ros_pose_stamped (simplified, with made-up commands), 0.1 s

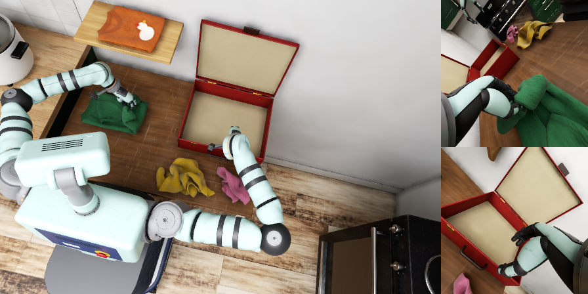R 426 -354 1043, -1 0 -100, 100 0 -1, 52, tips 12 7 105, 18 72 105, 3 72 105. L 527 109 901, 0 6 -100, 0 100 6, 0, tips 14 -35 103, 18 -48 105, 5 -47 105. Base. Camera -40 -299 2036, 40 -2 -92, 23 -97 12
right_pose: {position: {x: 0.4255, y: -0.3538, z: 1.0430}, orientation: {x: -0.707, y: -0.707, z: 0.003, w: 0.003}}
right_gripper: {position: 0.0524}
right_thumb: {thumb_x: 0.0125, thumb_y: 0.0069, thumb_z: 0.1046}
right_index: {index_x: 0.0180, index_y: 0.0721, index_z: 0.1053}
right_middle: {middle_x: 0.0030, middle_y: 0.0718, middle_z: 0.1054}
left_pose: {position: {x: 0.5271, y: 0.1089, z: 0.9009}, orientation: {x: -0.001, y: -1.000, z: -0.029, w: 0.000}}
left_gripper: {position: 0.0000}
left_thumb: {thumb_x: 0.0135, thumb_y: -0.0351, thumb_z: 0.1030}
left_index: {index_x: 0.0180, index_y: -0.0482, index_z: 0.1049}
left_middle: {middle_x: 0.0046, middle_y: -0.0471, middle_z: 0.1045}
base: {forward: 0.0000, left: 0.0000, turn_left: 0.000}

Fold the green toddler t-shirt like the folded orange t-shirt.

right_pose: {position: {x: 0.4256, y: -0.3539, z: 1.0429}, orientation: {x: -0.707, y: -0.707, z: 0.003, w: 0.003}}
right_gripper: {position: 0.0528}
right_thumb: {thumb_x: 0.0126, thumb_y: 0.0075, thumb_z: 0.1045}
right_index: {index_x: 0.0180, index_y: 0.0723, index_z: 0.1053}
right_middle: {middle_x: 0.0030, middle_y: 0.0720, middle_z: 0.1055}
left_pose: {position: {x: 0.5265, y: 0.1284, z: 0.8995}, orientation: {x: -0.001, y: -0.999, z: -0.042, w: 0.001}}
left_thumb: {thumb_x: 0.0162, thumb_y: -0.0600, thumb_z: 0.0898}
left_index: {index_x: 0.0164, index_y: -0.0291, index_z: 0.0956}
left_middle: {middle_x: 0.0044, middle_y: -0.0384, middle_z: 0.1003}
base: {forward: -0.0001, left: 0.0000, turn_left: 0.000}
